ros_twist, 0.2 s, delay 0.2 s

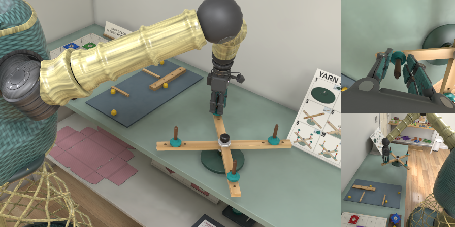R 747 -237 115, 0 0 -100, -81 -58 0, 38. Base. Camera -237 -1224 1109, 49 63 -60, 80 -60 2

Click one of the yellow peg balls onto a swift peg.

twist: {linear: {x: -0.055, y: 0.066, z: 0.182}, angular: {x: 0.01, y: -0.01, z: -0.12}}
gripper: {position: 0.038}
cmd_vel: {linear: {x: 0.000, y: 0.000}, angular: {z: 0.00}}
